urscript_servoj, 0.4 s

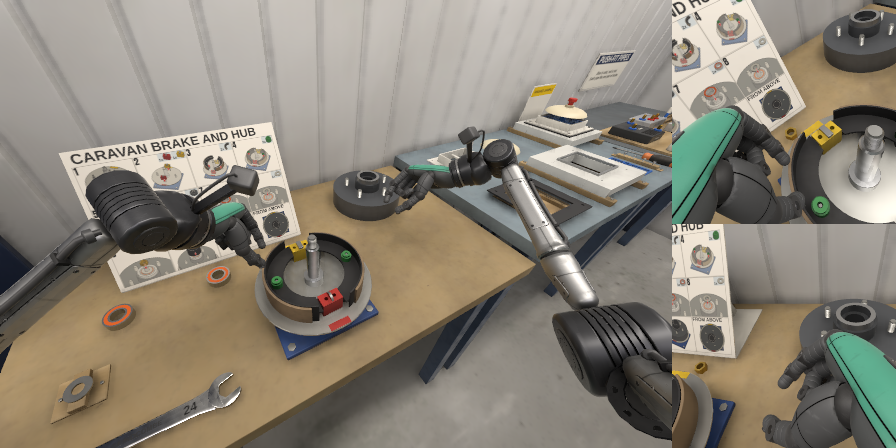R joints 52 32 -11 69 81 -81 2, 616 -223 148, -21 68 -70, 96 29 -1, 16, tips 15 25 124, 15 69 125, 6 43 74, -10 40 66, -21 39 60. L joints 50 41 -41 127 41 -85 69, 483 66 162, 2 -37 -93, -100 -6 0, 17, tips 14 -24 125, 15 -69 126, 6 -44 74, -10 -40 66, -21 -39 60. Torso joints 230. Base. Head -8 32. Camera 151 -13 491, 76 -12 -64, -14 -99 2
servoj([0.8999, 0.5548, -0.1971, 1.2122, 1.4112, -1.4057, 0.0407]) # right
rq_move(211) # right
set_thumb([0.015, 0.025, 0.124]) # right
set_index([0.015, 0.069, 0.125]) # right
set_middle([0.006, 0.043, 0.074]) # right
set_ring([-0.010, 0.040, 0.066]) # right
set_little([-0.021, 0.039, 0.060]) # right
servoj([0.8696, 0.7147, -0.7104, 2.2144, 0.7115, -1.4913, 1.2079]) # left
rq_move(210) # left
set_thumb([0.014, -0.024, 0.125]) # left
set_index([0.015, -0.069, 0.126]) # left
set_middle([0.006, -0.044, 0.074]) # left
set_ring([-0.010, -0.040, 0.066]) # left
set_little([-0.021, -0.039, 0.060]) # left
set_torso([0.230])
set_base([0.000, 0.000, 0.0000])
set_head([-0.1455, 0.5545])

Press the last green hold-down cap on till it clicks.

servoj([0.9005, 0.5539, -0.1974, 1.2081, 1.4115, -1.4055, 0.0379]) # right
servoj([0.9433, 0.6382, -0.8264, 2.1697, 0.6111, -1.6052, 1.2015]) # left
rq_move(211) # left
set_thumb([0.014, -0.025, 0.124]) # left
set_index([0.015, -0.068, 0.126]) # left
set_middle([0.006, -0.043, 0.073]) # left
set_ring([-0.010, -0.041, 0.066]) # left
set_base([0.000, 0.000, 0.0001])
